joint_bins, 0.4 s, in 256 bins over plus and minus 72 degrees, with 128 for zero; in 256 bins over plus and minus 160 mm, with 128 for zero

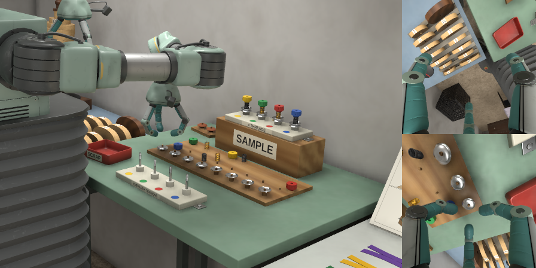R joints 86 16 -90 92 -128 108 97, 499 -26 57, 0 -1 -100, -57 82 0, 42, tips 0 -31 133, 24 14 132, -24 14 132. L joints 121 51 -95 121 -104 119 -60, 382 232 260, 0 0 -100, 0 -100 0, 142, tips 0 82 147, 71 -41 147, -71 -41 147. Torso joints 301. Base. Camera -494 -1268 559, 64 70 -30, 75 -66 4

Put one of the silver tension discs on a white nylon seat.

128 128 128 128 128 128 128 77 128 128 128 130 129 129 126 129 129 128 128 128 128 128 128 128 255 128 128 128 128 128 128 128 128 128 128 128 128 128
